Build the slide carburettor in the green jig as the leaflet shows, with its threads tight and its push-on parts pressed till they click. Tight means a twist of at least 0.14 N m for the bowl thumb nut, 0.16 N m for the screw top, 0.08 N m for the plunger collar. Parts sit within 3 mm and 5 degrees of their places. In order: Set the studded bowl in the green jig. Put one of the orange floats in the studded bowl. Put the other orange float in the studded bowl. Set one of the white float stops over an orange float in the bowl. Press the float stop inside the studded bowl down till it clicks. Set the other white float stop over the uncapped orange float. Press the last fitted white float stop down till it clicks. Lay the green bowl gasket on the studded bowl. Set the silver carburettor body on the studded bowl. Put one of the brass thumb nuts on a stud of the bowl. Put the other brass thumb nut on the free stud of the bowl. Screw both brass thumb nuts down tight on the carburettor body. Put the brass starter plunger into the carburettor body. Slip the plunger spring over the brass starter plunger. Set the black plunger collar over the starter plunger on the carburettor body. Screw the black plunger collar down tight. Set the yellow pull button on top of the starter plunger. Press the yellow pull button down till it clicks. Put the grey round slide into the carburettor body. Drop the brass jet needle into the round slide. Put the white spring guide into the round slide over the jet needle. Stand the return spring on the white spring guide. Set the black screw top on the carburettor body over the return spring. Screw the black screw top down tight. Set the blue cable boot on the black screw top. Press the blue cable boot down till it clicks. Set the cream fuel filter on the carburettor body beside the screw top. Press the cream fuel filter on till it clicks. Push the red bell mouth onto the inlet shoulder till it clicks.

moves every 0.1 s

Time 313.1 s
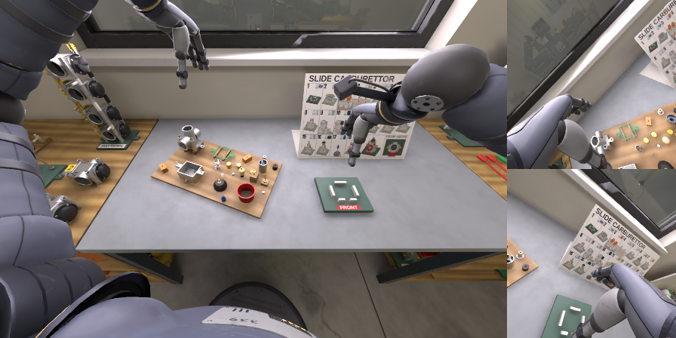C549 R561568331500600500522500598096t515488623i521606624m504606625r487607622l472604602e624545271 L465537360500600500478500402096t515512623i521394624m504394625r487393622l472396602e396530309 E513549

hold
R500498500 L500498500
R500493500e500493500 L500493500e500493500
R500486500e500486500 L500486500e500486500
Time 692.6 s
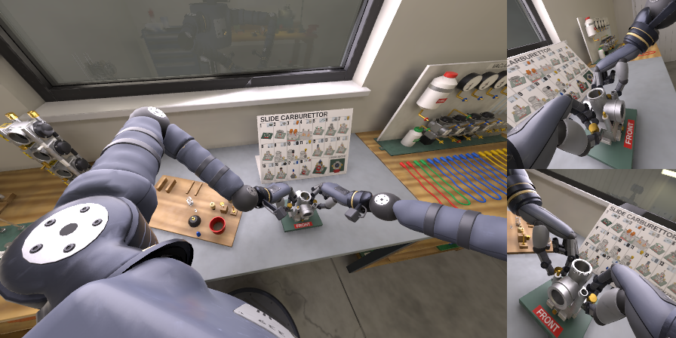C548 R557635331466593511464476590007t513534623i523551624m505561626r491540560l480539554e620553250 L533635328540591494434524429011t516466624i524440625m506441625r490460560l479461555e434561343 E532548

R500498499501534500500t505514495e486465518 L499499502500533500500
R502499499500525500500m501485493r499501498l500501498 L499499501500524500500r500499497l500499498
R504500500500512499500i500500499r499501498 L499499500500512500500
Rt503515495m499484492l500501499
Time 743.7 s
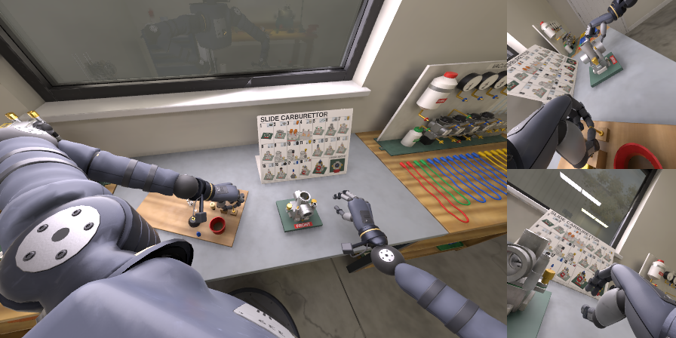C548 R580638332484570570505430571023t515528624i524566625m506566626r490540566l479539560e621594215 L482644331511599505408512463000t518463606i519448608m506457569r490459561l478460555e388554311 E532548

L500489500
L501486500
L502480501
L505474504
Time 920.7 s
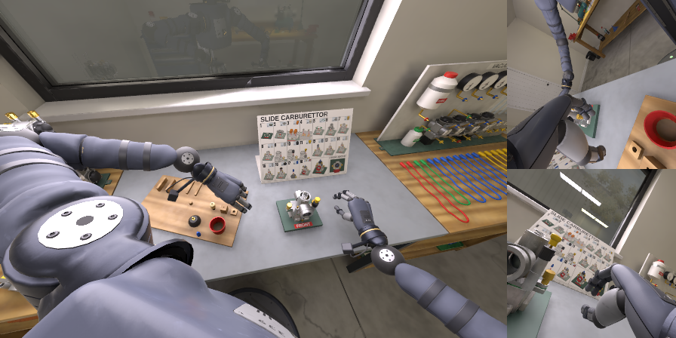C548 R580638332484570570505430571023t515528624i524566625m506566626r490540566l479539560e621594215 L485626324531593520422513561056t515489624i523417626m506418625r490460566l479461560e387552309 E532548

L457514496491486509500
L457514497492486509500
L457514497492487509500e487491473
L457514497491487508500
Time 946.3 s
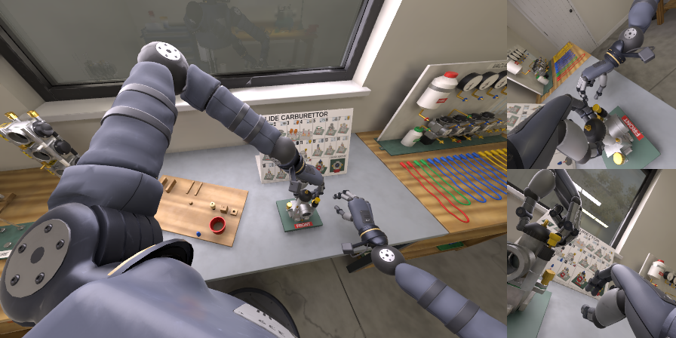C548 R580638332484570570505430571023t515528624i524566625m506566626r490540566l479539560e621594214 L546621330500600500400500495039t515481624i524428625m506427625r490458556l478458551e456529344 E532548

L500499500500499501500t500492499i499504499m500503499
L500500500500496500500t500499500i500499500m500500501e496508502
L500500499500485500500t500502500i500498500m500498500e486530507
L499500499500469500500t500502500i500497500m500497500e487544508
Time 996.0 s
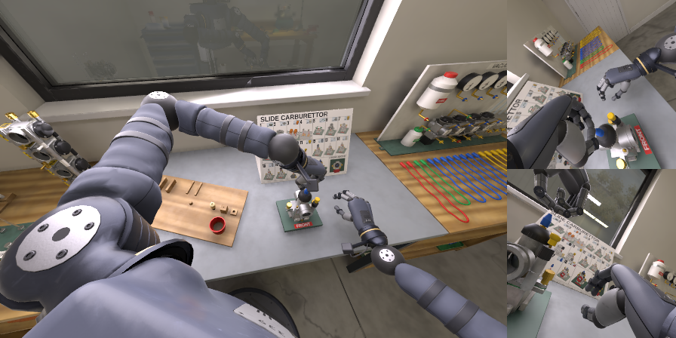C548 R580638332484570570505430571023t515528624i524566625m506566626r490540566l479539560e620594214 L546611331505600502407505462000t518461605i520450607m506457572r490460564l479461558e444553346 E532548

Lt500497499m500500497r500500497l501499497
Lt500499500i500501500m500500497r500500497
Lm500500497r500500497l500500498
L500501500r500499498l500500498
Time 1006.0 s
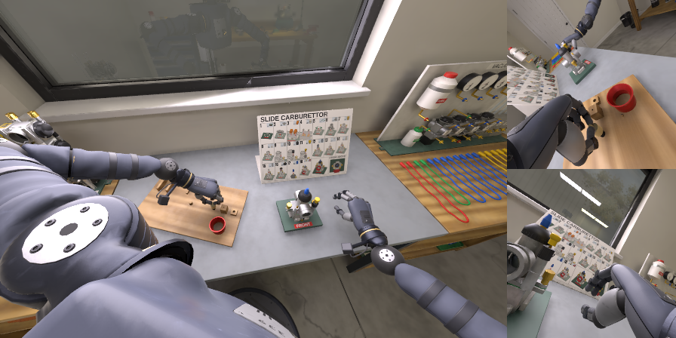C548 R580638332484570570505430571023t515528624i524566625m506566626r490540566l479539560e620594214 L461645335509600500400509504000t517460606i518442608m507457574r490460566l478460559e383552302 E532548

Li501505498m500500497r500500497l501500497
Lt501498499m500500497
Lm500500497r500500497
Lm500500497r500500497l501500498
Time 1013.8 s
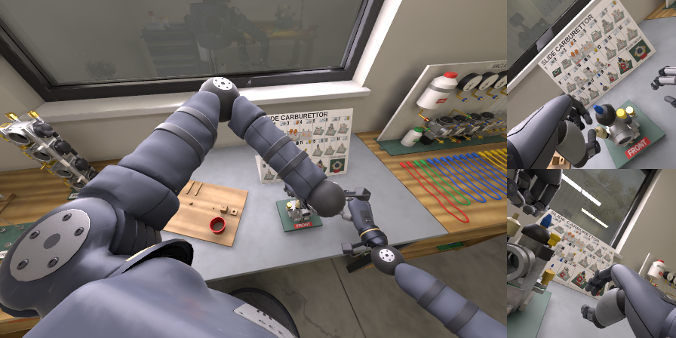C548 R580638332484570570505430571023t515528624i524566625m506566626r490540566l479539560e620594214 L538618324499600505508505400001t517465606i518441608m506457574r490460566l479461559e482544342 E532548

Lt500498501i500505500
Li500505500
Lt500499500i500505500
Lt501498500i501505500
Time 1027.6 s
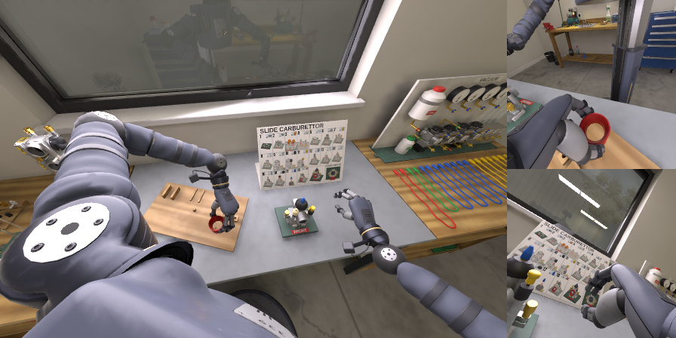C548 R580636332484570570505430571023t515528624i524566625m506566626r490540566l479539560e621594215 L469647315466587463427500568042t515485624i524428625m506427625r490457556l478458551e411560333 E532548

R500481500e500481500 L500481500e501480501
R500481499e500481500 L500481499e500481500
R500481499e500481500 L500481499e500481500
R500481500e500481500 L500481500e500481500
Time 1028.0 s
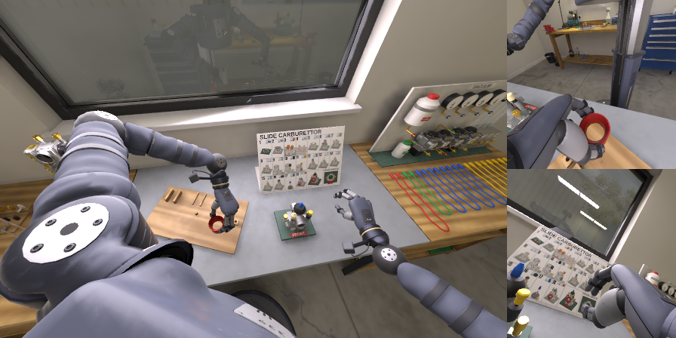C548 R580636332484570570505430571023t515528624i524566625m506566626r490540566l479539560e621594214 L469647315466587463427500568042t515485624i524428625m506427625r490457556l478458551e411559333 E532548

R500481500e500481500 L500481500e500481500
R500482500e499481500 L500482500e500482500
R500481500e499480500 L500481500e501480500
R500484500e498482500 L500484500e503480502
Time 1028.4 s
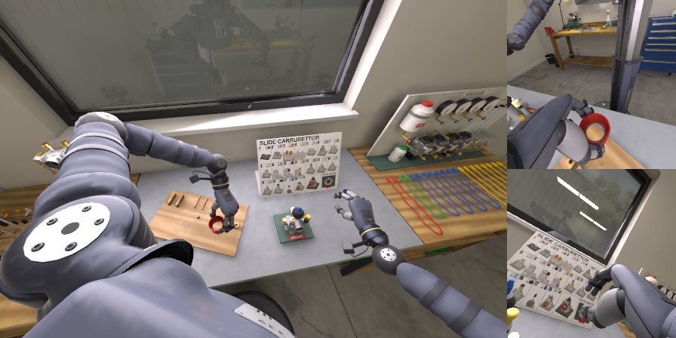C548 R580637332484570570505430571023t515528624i524566625m506566626r490540566l479539560e621594215 L469647315466587463427500568042t515485624i524428625m506427625r490457556l478458551e411560333 E532548

R500489500e498487500 L500489500e503486502
hold
hold
R500500500
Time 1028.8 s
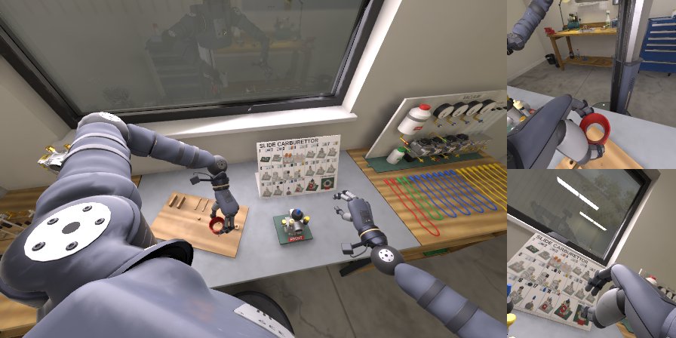C548 R580638332484570569505430571023t515528624i524566625m506566626r490540566l479539560e621594215 L469649315466587463427500568042t515485624i524428625m506427625r490457556l478458551e412559333 E532548

hold
hold
R494499500497499500500t500494500i500506500m500506499 L506500497507497498500
R488500500492498500500t500485500i500515500m500515499 L513502495513494496500
R481500501488497500500t500485500i500516500m500515500 L518503494516493495500
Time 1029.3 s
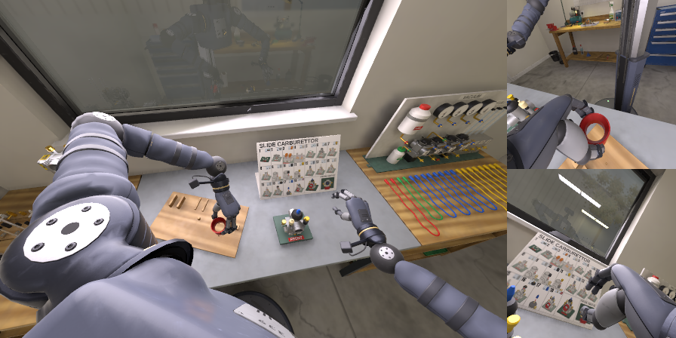C548 R578638332483572567505433574029t515525624i524569625m506569625r490540566l479539560e622592217 L471649314468589468425497566042t515485624i524428625m506427625r490457556l478458551e409558332 E532548

R477501501486496499500 L522504493516492495500
R474501501483496499500i500504500m500504500 L527506492516492495500t503476495l500500499
R473502500481496499500 L530507491516492495500
R472502500480495500500 L531506491516493495500e510506506
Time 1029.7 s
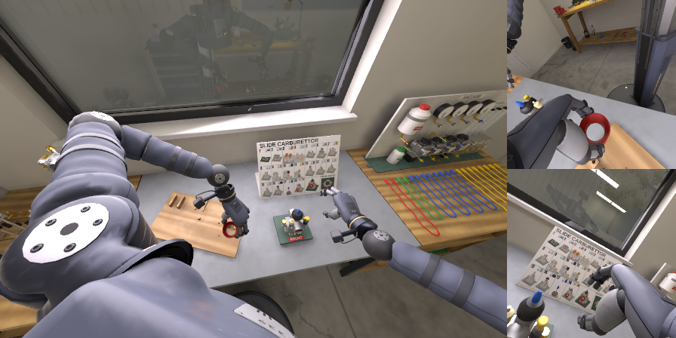C548 R568639332481585549500450587055t515512624i524582625m506582625r490540566l479539560e624578232 L481652312477597487417488555042t515485624i524428625m506427625r490457556l478458551e410558332 E532548

R471503500480495500500 L530506491516493495500
R471502501480496499500 L529507491516492495500
R471503501480496499500e477452550 L529507491516492495500
R473503501481496499500e470449549 L530507491517492495500
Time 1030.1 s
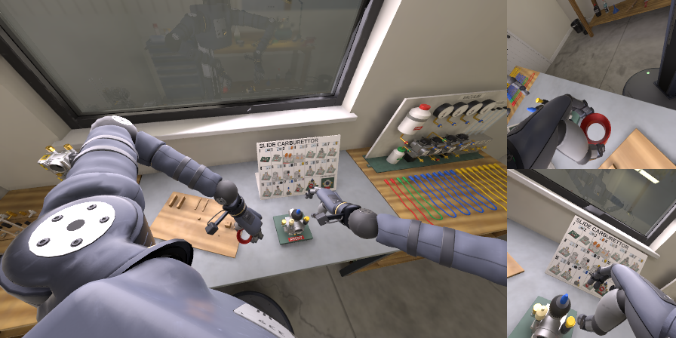C548 R555641331479596518492480598056t515512624i524582625m506582625r490540566l479539560e618559252 L496655309485598510410482541041t516484624i524428625m506427625r490457556l478458551e416564335 E532548

R475503501483496500500 L531507492517492495500
R482506501487497500500 L531507493517492495500
R487509500492498500500e480490519 L532507494517492495500
R493513499496499500500e494510507 L532508493517492495500
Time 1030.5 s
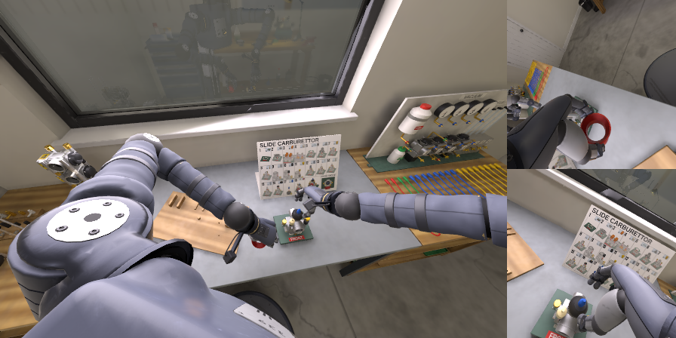C548 R547643331479598499487499599056t515512624i524582625m506582625r490540566l479539560e607546265 L509658306489594532405480525041t516484624i524428625m506427625r490457556l478458551e428579336 E532548

R498516498 L533509493517492495500
R501516499e504523496 L532509494517492495500t501478495i499513497
R501515499e504523495 L532509495517492495500
R500513500 L531509496517493495500t500481497i499511498m499509498
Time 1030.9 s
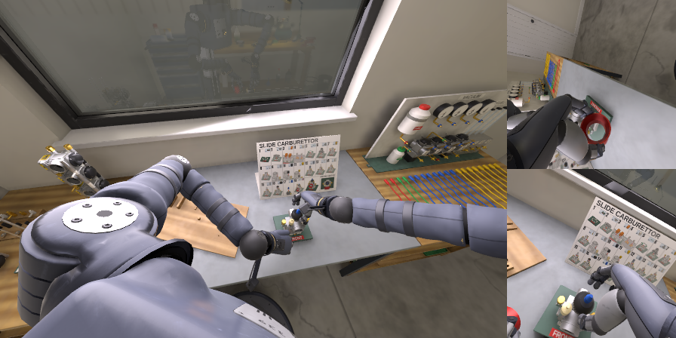C548 R546651330479598497487500599056t515512624i524582625m506582625r490540566l479539560e607556265 L523662304490585552402483509041t516484624i524428625m506427625r490457556l478458551e444596332 E532548

R500513501 L531509496517493495500t501479496i499512497m499510497
R499514500 L531510496517493496500t501478495
R500512500 L531509498517493496500e541527478
R500507499 L530509500516492495500e538522478
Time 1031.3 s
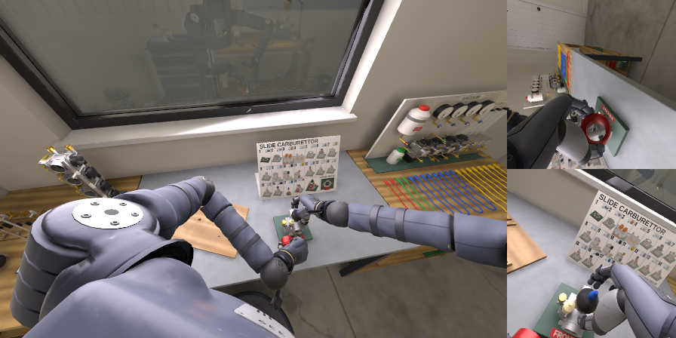C548 R546657331479598497487500599056t515512624i524582625m506582625r490540566l479539560e607562264 L535665304489572568401488497041t515484624i524429625m506427625r490457556l478458551e461608323 E532548

L528509502516492495500t501481497i499511498m500508498e534518477
L523507505516493495500t501479496m500510497e530514478
L518506507515494496500t501477496i498512498
L513504510510496497500t501481497i498511498m500509498
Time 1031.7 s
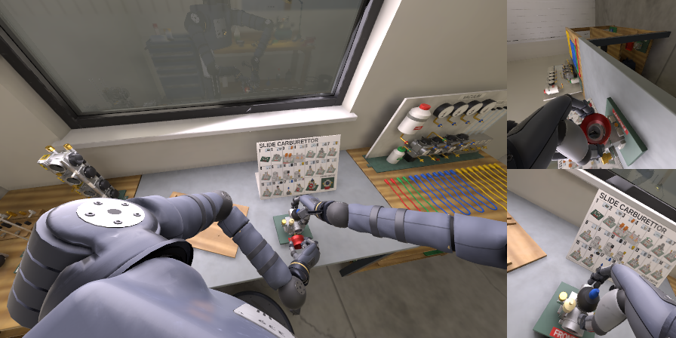C548 R546657330479598497487500599056t515512624i524582625m506582625r490540566l479539560e607562264 L545667306485555582401497484041t515484624i525428626m506427625r490457556l478458551e474614314 E532548

L508503512t501484498i499509498m500507498
L503501511i499509498
L501500509
L500500505
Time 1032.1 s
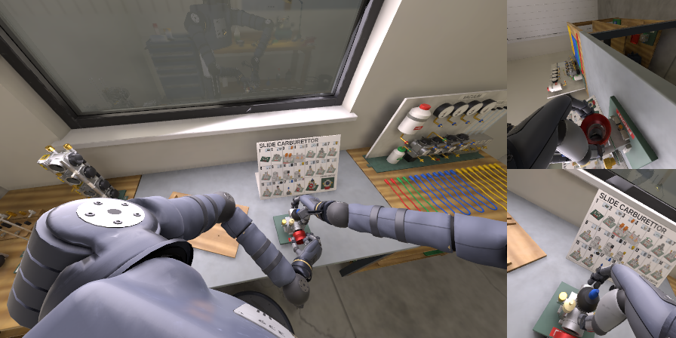C548 R546657330479598497487500599056t515512624i524582625m506582625r490540566l479539560e607561264 L549668310484551585402500481042t515485624i524429626m506427625r490457556l478458551e475613314 E532548

hold
hold
hold
Rt500506500i500492500m500492500 L500499499501501500500t502475495i498512497m499510497l501500501
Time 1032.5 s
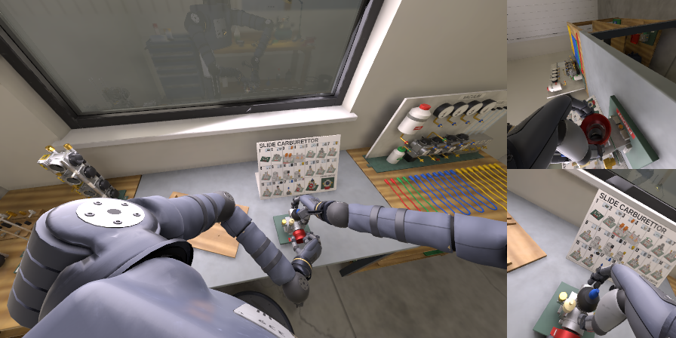C548 R546657330479598497487500599056t515512624i524582625m506582625r490540566l479539560e607562264 L549668311484551585402500482042t515485624i524429626m506427625r490457556l478458551e475613315 E532548

Ri500488500m500489500 L501499499503501500500t502469492i498516496m499513496
Rt500506500i500490500 L501499499504501501500t502468492m499514496
Rt500504500 L501499498503502501500i498517495m500515495
Rt501506499 L500499499502501500500
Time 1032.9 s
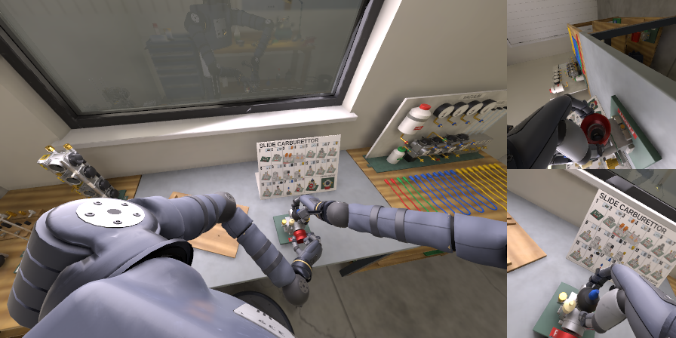C548 R546657330479598497487500599042t515516624i524573626m506573625r490540566l479539560e607561264 L549668311486547587401500484041t515484624i524429626m506428625r490457556l478458551e476613314 E532548

Rt502523496i499489498m500490497r500500498l500500498
Rt503537489i498482495m500483494r500500497
Rt504540486i497479494m499480492l501500497
Rt504541484i497477493m499478491r500500497
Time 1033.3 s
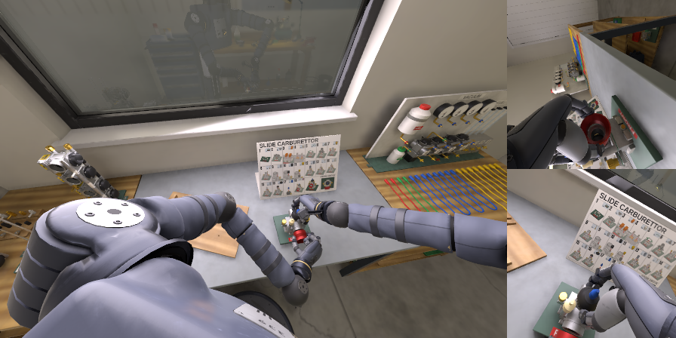C548 R546657330479598497487500599038t516520624i524572625m506573625r490540563l479539557e607562264 L549668311486546588401501484041t515484624i524429625m506428625r490457556l478458551e476614314 E532548

Rt503540485m499478492r500500497l501501497
Rt503536488i498479494m500480493
R501500501t501529492i498484496m500484495r500500497l500500498 L500500501500501500500
Rt500521495i499488498m500488497l500500498 L499501502500502500500t503468492i498517496
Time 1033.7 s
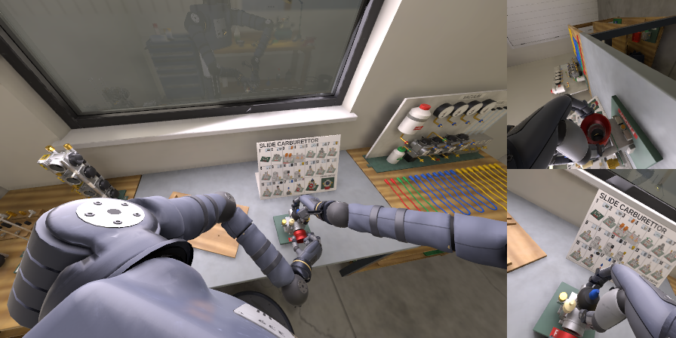C548 R546657330479598497487500599038t516519624i524572625m506572625r490540560l479540554e607562264 L549668311486546588401501484041t515484624i524429625m506428625r490457556l478458551e476613314 E532548

Rt500516497i499491498m500491498r500501497l500500498 L499501504
Rt499511498i499493499m500493499r500501497l500501498 L499500504
Rt499508499i499495499m500495499l500501498 L500500504
Rt499510498i499494499m500494498r500501499 L500500504
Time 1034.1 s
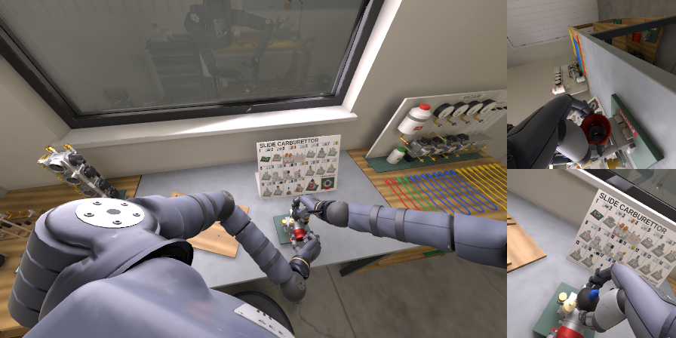C548 R546657331479598497487500599040t515517625i524572626m506573626r490541557l478541552e607561264 L549668313487546588401501485041t515484624i524429626m506428625r490457556l478458551e475613315 E532548

Rt500516497i499492498m500492497r500502499l500501499 L500500505
Rt500522495i499489497m500489496 L499500504
Rt501527493i499486497m500487496
R500500500t501530492i498485497m500486496 L500499501
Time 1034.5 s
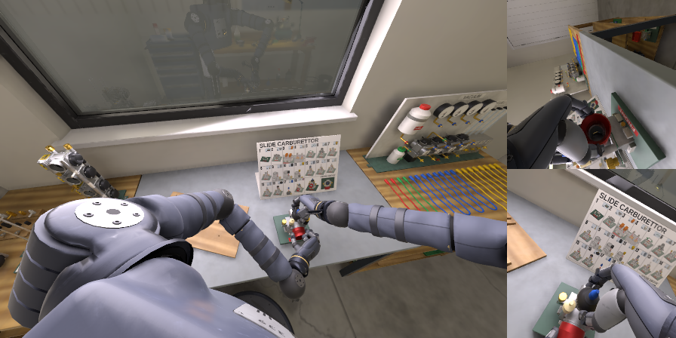C548 R546657331479598497487500599039t515518624i524572625m506572625r490543556l478542551e607561264 L549668314487546588401501485041t515484624i524429626m506428625r490457556l478458551e474612316 E532548

Rt501532491i498484496m500485495
Rt502534489i498483495m499483494
Rt502535489 Lt504463489i497520495m499517495
R500501500t501532491i498484496m499485495 L500500500t504460487i497521494m499518494
R500503500t501529492i498486496m500486495 Lt505459486i497522493
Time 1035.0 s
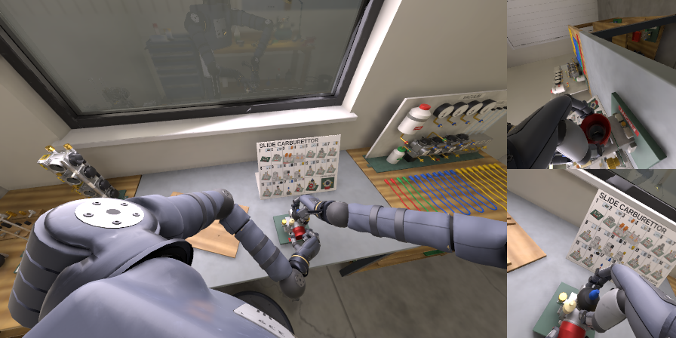C548 R546657331479598497487500599038t515518624i525571625m506572625r490543556l478542551e607562264 L549668314487546588401501485040t515483624i524429626m506428625r490457556l478458551e474612316 E532548

R500504500t500525494i498488497m500488496 Lm500519493
R500505500t500521495i498490498m500490497 L500500501t504459486
R501506499t499519496i498491498m500491498 L500500504
R501507498t499518497i499492499m500492498 L499500507
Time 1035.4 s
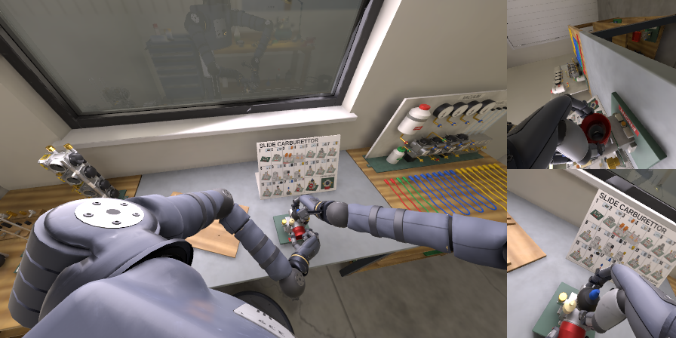C548 R546657331479598498487499599039t515518624i524572625m506572625r490543556l478542551e607562265 L549668315488546588401501486040t516483624i524429626m506428625r490457556l478458551e474612317 E532548

R501506496t500523495i499489498m500490497 L499500509t504457484i497524492m499520492
R501506495t501530491i498485496m500486495 L499500513t504453481i497527491m499523491e499494506
R501507495t501531491i497482495m499483494 L498501516t505448477i497529489m499525489
R501507494m499481494 L497501519t505446475i496530489m499526489
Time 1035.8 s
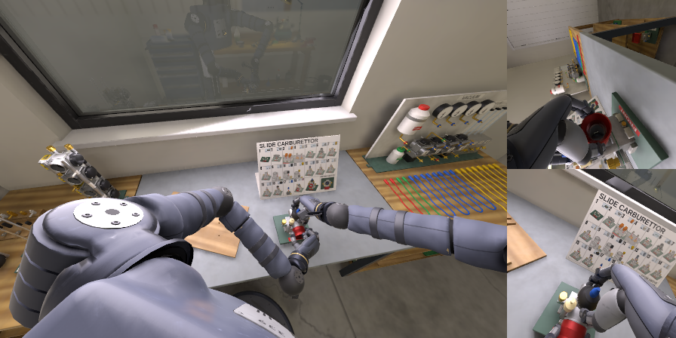C548 R546657331479598499487499599038t515521624i524574626m507575625r490543556l478542551e607563264 L549668316488547587401501486040t517483624i525429626m506428625r490457556l478458551e474611318 E532548

R501507494t501531490i497477494m499478493 L497501522m499526488
R501507494t502531490m500477492 L496501523
R501507493t502529491 L496501525
Rt503529490i497478494m499479493 L496502525
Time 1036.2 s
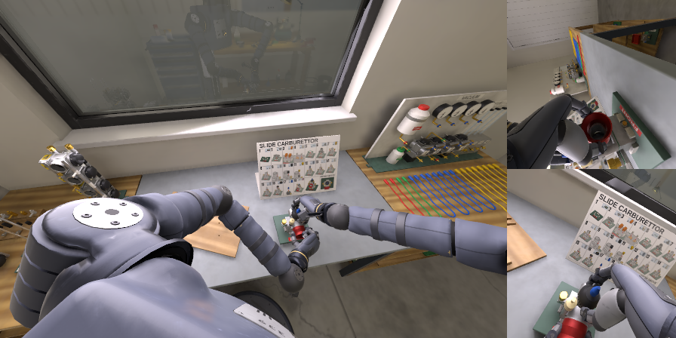C548 R546657331479598500487498599038t515524624i525576626m507577626r490543556l478542551e608564264 L549667317489548587401500487040t520484624i522428626m508429625r490457556l478458551e473611319 E532548

Rt503526492i497479495m499479494 L495503525
Rt502524492i497479495m499479494
Rt503525492i497478495
Rt503526491i497477495m499477493
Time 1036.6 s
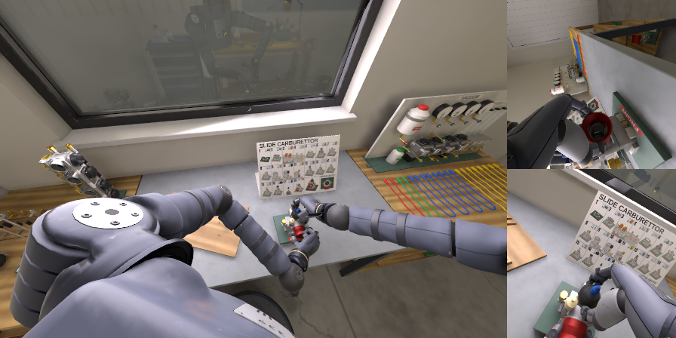C548 R546657330479598500487498599038t515525623i525578626m507579626r490543556l478542551e608564264 L549667317489548587401501487040t521484624i521428626m508429625r490457556l478458551e473611320 E532548

Rt503527491i497476495m499476493
hold
Rt503525492m499477493 Lt501448478i499529490m497524490l500500499
Rt502522493i497478495m499478494 L495504523t499455483i500525492m498520492
R500507497t502520494i497479496m500479494 L495503521t498461488i500522494m498517494
R500507498t501519495m500480495 L496503517t497465490i498519494m500515495
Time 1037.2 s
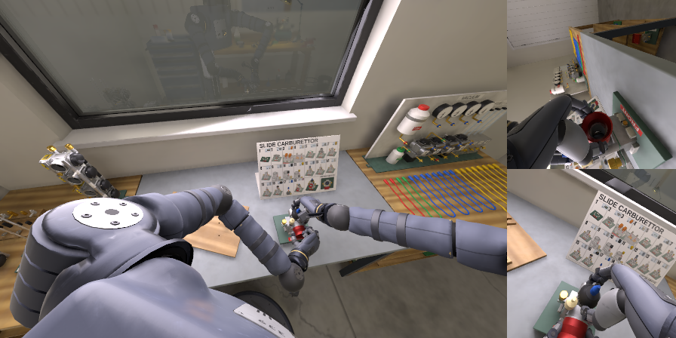C548 R546657330479598500487498599038t515525623i525578626m505578626r490543556l478542551e608564263 L549667318489548587401501487040t522484624i525428626m507429624r490457556l478458550e473611320 E532548

R499507500t501518495i497480496 L496504512t496468492i497518495m499513496
R499506501i497481496m500482495 L497504508t496471493i498517496m499512496
R500505501t501519495i497483497 L497504504t496472494m500512497
R500504502i498485497m500486496 L497503502t497473495i499516497m500511497
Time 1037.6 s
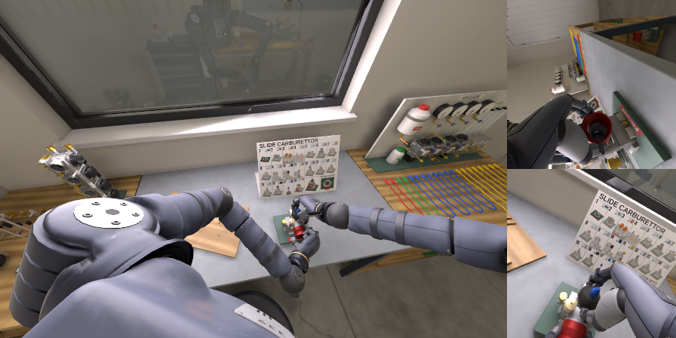C548 R546657331479598499487499599039t515522624i524574626m506575626r490543556l478542551e607563264 L549667316488547587401501486041t520484624i524428626m506429625r490457556l478458550e473612318 E532548

R500503503t502520495i498487498m500487497 L498503501t498474495
R500501502499499499500 L499503501500498501500t498475494i498516496
R500499501499497500500 L500503502500497501500t499475494
Ri499490498m500490498
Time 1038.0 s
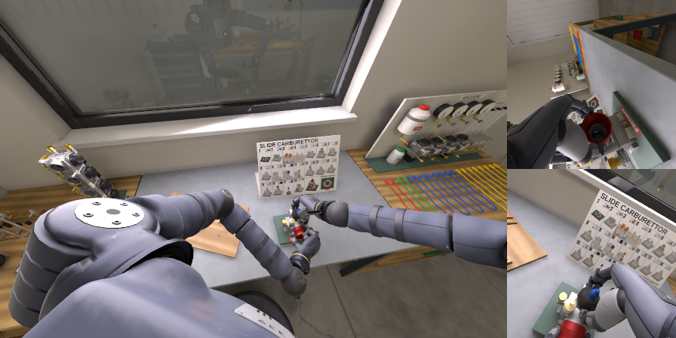C548 R546657331479598497485500599039t515520624i524573626m506574626r490543556l478542551e606561265 L549668316486546587401501483041t519484624i523428626m506429625r490457556l478458550e474612316 E532548

R500500501500499500500 Lt500475495i499514497m500511497
Lm500510497
Lt501475495
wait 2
R500501501t500518496i498491498m500492498 Lt501480497i499511498m500508498
R499502501t499515497i499492498m500493498 L498502501t501483497i499510498m500507498
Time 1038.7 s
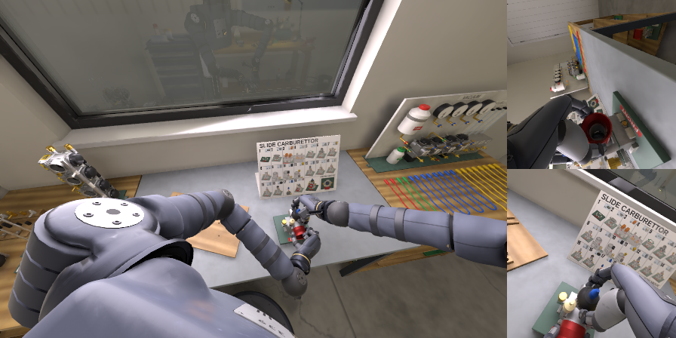C548 R546657331479598497484500599039t516519624i525573626m507574626r490543556l478542551e606561265 L549668316486546587401501483041t519485624i523428626m506429625r490457556l478458550e474612316 E532548

Rt499513498i499493499 L498502500t501485498i499509498m500506498
R500501500t499512498i499494499m500494499 L499502498t501486498m500505498
R500500500t499511498m500495499 L499502496t501487499i500508499
Rt499510498i499495499 L499502495t502488499m500505499
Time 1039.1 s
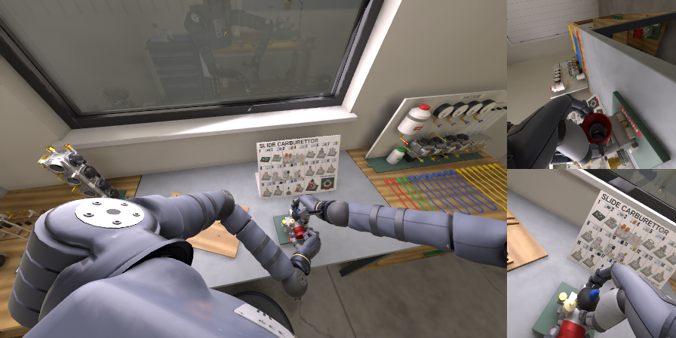C548 R546657331479598497484500599040t515518624i524573626m507573626r490543556l478542551e606561264 L549668315485546588401501483042t519485625i523428626m506428625r490457556l478458550e475613316 E532548

R500500500m500496499 L499502495t501489499
Rt499510498 Lm500505499
Ll500500501
Ri500496500 Lt501490499
Rt500508499i500497500m500498500 Lt501493499i499506499m500504499
Rt500503500i500499500m500499500 Lt500497500i500502500m500501500
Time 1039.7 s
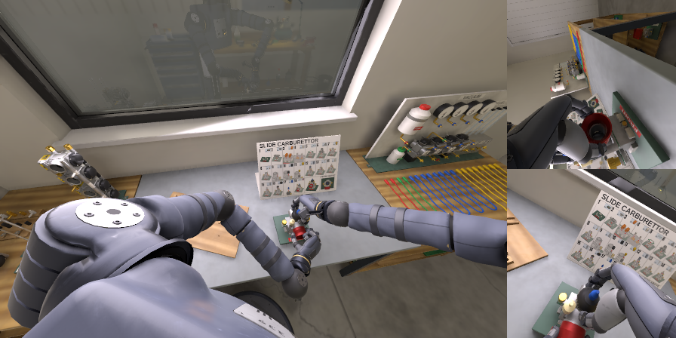C548 R546657331479598497484500599041t515517624i525572626m506573626r490543556l478542551e606561264 L549668315485546588402501483042t519485625i524427626m506428625r490457556l478458551e475613315 E532548

Rt500499500i500501500m500501500 Lt500501500i500499500m500499500l500500499
Rt500498500i500502500m500502500 Lt500502500i500498500m500498500
Rt500497500i500504500m500504500 Lt501503500i500497500m500497500
Rt500496500i500505500m500505500 Lt501504500i500496500m500496500
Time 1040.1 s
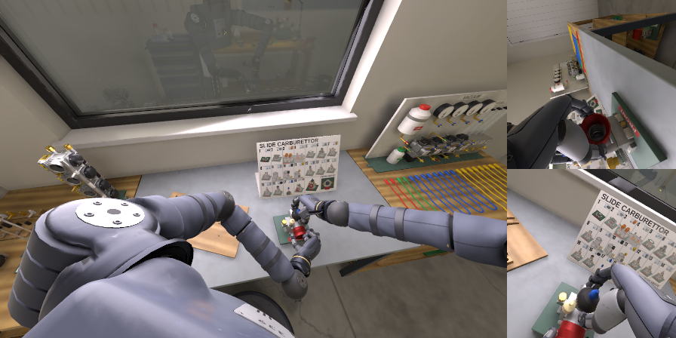C548 R546657331479598497484500599047t515514624i525575626m507576626r490543556l478542551e606561264 L549668314485546587401501483048t518488625i524424626m506425626r490457556l477459550e475613315 E532548

Rt500494500i499509500m500509500r500499502l500499504 Lt499511500i500485499m500487500r500502504l501500501
R500500499500501500500t500497500r500498506l500499503 L500500499t497508500i500485499m500488500r500501503l501502505
Rr500499505l501498506 Lt497504499i500491499r500502507l501503505
R499500500r500499503l500499503 Lr500500504l501502506
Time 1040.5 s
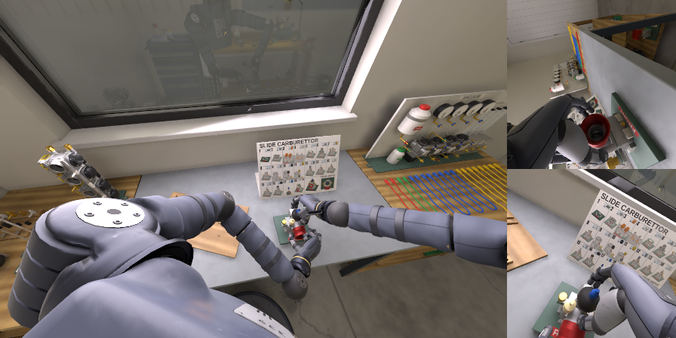C548 R546657331479598497485500599058t515510624i524583626m507583626r490541561l478540555e607562264 L549668314485546587401501483069t516496625i524410625m506413626r490458560l478461554e475613315 E532548

Rr500500502l500500503 Li500502500r500500504
Rr500500502l500500502 Lt499500500r500500502l500499503
Rr500500502 Lr500500502l500500502
Rr500500502
R500498500r500500502l501500501 Lr500501501
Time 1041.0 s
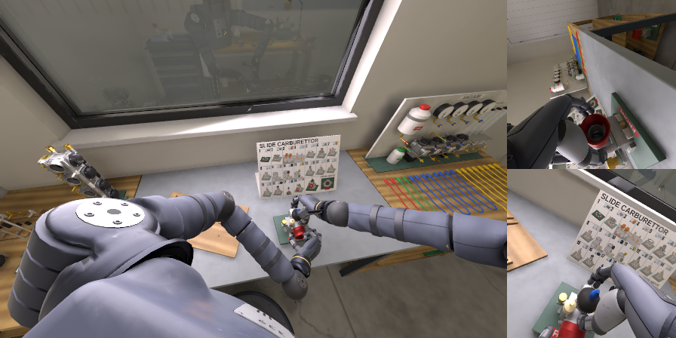C548 R546657331479598497485500599058t515510624i524583626m507584626r490541564l478539558e606562264 L549668314485546587401501483068t515495624i524412625m506412626r490459564l478461559e475613315 E532548

R500492500 Lr500501501
R500484500 L500500499
R500474500r500499501 L501500494r500500501
R503467500 L502500487r500500501e507502495
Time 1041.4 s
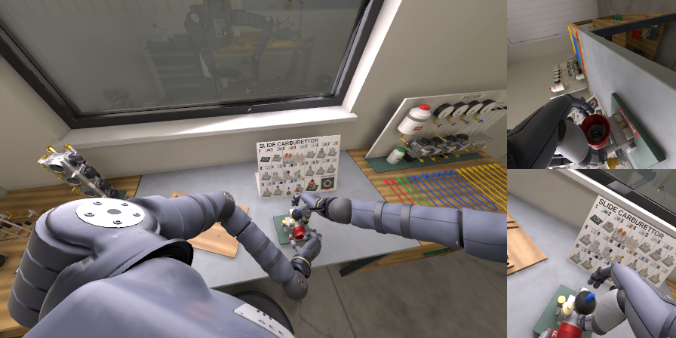C548 R546651331479598497485500599058t515510624i524583626m507584626r490541565l479540559e607556264 L549668313485546587402501483068t515495624i524412625m506412626r490460565l478461559e475613314 E532548

R516467502 L503498478
R530472504 L504495472e506510484
R537481505 L505489471e499515479
R537489505 L504484475e494516479
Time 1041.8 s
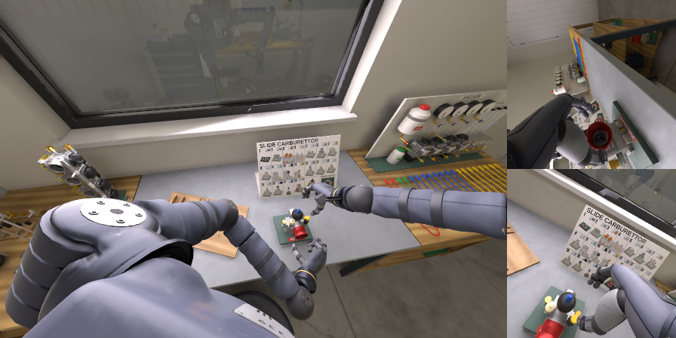C548 R554640332479598497485500599058t515510624i524583626m507584626r490540566l479540559e609541262 L550667304485546587401500483068t515495624i524412625m506412626r490460566l478461559e477617308 E532548

R529493504 L503484481e493514482
R520495504 L501488488e493510485
R510498502 L500493494e495505492
R504500501
